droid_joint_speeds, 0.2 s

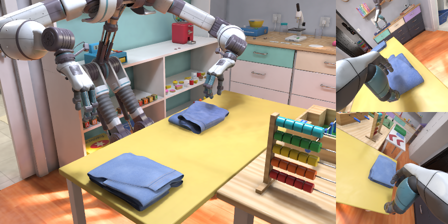R joints -28 64 52 122 -120 66 -153, 466 -611 205, -9 1 -100, 97 -24 -9, 69, tips 21 14 153, 30 102 154, 6 103 155. L joints 76 46 -67 106 93 -57 -48, 602 46 105, 0 -13 -99, 6 99 -13, 69, tips 21 -13 153, 30 -103 155, 5 -103 154. Torso joints 458. Base. Camera 1345 -1261 635, -57 73 -39, 79 61 -2

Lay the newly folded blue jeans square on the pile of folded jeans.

[0.00, 0.00, 0.00, 0.01, 0.00, 0.00, 0.00, 0.42, 0.000, 0.000, 0.000, 0.000, 0.000, 0.000, 0.000, 0.000, 0.000, -0.07, 0.05, 0.05, -0.04, 0.13, 0.04, -0.16, 0.42, 0.000, 0.000, 0.000, 0.000, 0.000, 0.000, 0.000, 0.000, 0.000, 0.000, 0.000, 0.000, 0.00]
